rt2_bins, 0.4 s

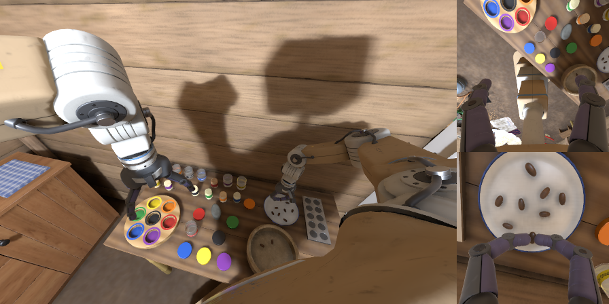R 295 -487 42, 0 0 -100, 49 87 0, 4, tips 0 -11 129, 0 10 130. L 348 -16 391, 0 0 -100, 0 -100 0, 126, tips 0 75 146, 0 -74 147. Base. Head -32 42. Camera 87 -48 743, 63 -39 -67, -53 -85 0

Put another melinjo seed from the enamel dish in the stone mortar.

0 75 186 151 129 128 154 255 128 128 128 128 128 128 127 128 128 128 128 128 0 128 128 128 128 128 128 128 128 128 128 128
